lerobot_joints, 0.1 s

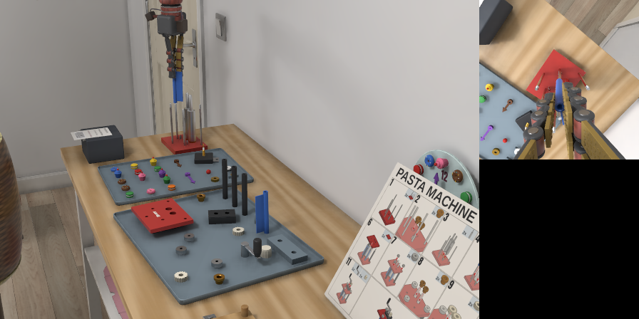R joints -14 46 16 51 1 67 77, 787 197 240, 0 1 -100, 89 45 0, 9. Torso joints 311. Base. Camera -209 -1566 745, 54 76 -37, 81 -58 -1
{"j1.pos": -14.3, "j2.pos": 46.1, "j3.pos": 15.5, "j4.pos": 51.4, "j5.pos": 0.7, "j6.pos": 66.7, "j7.pos": 77.0, "grip.pos": 7, "t1.pos": 311.2, "forward.pos": 0.0, "left.pos": 0.0, "turn_left.pos": 0.0}

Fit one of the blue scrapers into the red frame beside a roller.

{"j1.pos": -14.3, "j2.pos": 46.2, "j3.pos": 15.7, "j4.pos": 51.5, "j5.pos": 0.7, "j6.pos": 66.2, "j7.pos": 77.0, "grip.pos": 5, "t1.pos": 311.2, "forward.pos": 0.1, "left.pos": 0.0, "turn_left.pos": 0.0}
